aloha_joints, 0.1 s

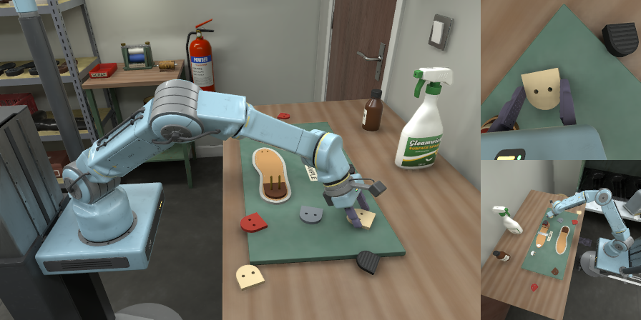R joints 34 50 40 82 125 -51 82, 724 -168 33, 43 -29 -85, -56 -83 0, 56. Torso joints 572. Base. Camera 456 -762 584, 0 85 -52, 100 -3 -4
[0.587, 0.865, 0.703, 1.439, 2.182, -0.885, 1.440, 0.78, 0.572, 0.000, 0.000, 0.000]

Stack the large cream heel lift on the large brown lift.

[0.601, 0.845, 0.716, 1.452, 2.180, -0.874, 1.417, 0.66, 0.572, 0.000, 0.000, 0.000]
